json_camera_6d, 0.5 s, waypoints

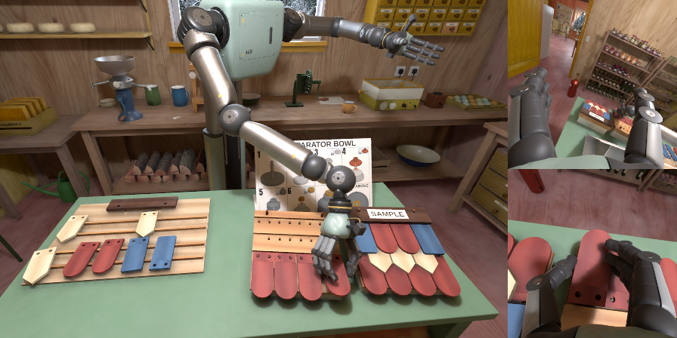R 215 260 642, -6 99 -12, -95 -9 -29, 42, tips 0 -33 145, 23 27 147, 0 27 146, -23 35 147. L 550 -397 838, 20 58 -79, -93 -15 -34, 126, tips 0 76 145, 23 -74 147, 0 -74 147, -23 -74 147. Base. Camera 654, 0 -84 -54
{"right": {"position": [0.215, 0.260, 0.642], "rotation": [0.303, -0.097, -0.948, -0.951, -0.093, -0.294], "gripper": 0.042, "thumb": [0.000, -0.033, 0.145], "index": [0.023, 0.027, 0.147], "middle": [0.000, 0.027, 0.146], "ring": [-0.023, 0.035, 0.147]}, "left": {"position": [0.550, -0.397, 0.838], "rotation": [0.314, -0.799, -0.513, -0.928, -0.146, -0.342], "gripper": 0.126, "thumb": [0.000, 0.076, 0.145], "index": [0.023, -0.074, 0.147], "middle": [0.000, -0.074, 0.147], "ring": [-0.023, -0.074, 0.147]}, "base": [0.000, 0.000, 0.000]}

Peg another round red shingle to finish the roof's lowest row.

{"right": {"position": [0.216, 0.265, 0.651], "rotation": [0.300, -0.088, -0.950, -0.952, -0.088, -0.292], "gripper": 0.027, "thumb": [0.000, -0.027, 0.144], "index": [0.023, 0.027, 0.147], "middle": [0.000, 0.027, 0.146], "ring": [-0.023, 0.027, 0.146]}, "left": {"position": [0.551, -0.397, 0.838], "rotation": [0.313, -0.799, -0.513, -0.929, -0.145, -0.342], "gripper": 0.126, "thumb": [0.000, 0.076, 0.145], "index": [0.023, -0.074, 0.147], "middle": [0.000, -0.074, 0.147], "ring": [-0.023, -0.074, 0.147]}, "base": [0.000, 0.000, 0.000]}
